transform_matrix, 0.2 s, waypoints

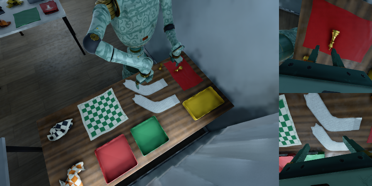R 458 -265 218, 0 0 -100, 0 100 0, 110. L 426 122 100, 3 22 -98, 100 -9 1, 40. Base. Camera 785 -566 1005, -33 26 -91, 62 78 0
right matrix: -1.000 0.000 -0.001 0.458 0.000 1.000 0.000 -0.265 0.001 0.000 -1.000 0.218; gripper: 0.110
left matrix: 0.085 0.996 0.030 0.426 0.972 -0.089 0.219 0.122 0.220 0.011 -0.975 0.100; gripper: 0.040
base: 0.000 0.000 0.000

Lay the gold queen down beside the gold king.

left matrix: 0.026 0.999 0.032 0.417 0.996 -0.029 0.087 0.121 0.087 0.029 -0.996 0.102
